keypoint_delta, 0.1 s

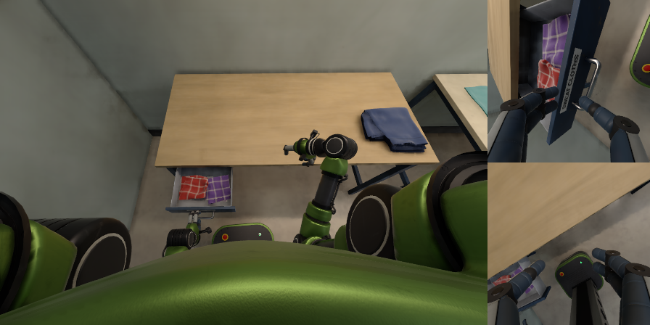R 227 674 341, -2 98 20, 90 10 -42, 70, tips 0 -44 145, 12 42 146, -12 43 147. L -226 891 117, -5 73 68, 14 68 -72, 30, tips 0 24 145, 12 -23 146, -12 -23 147. Base. Camera 1706, 0 91 42, 100 0 0

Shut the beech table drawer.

R500500500496500502504501498t500501500i500500500m500500500 L497544485503487517515489507t500500500i500500500m500500500 B500500500
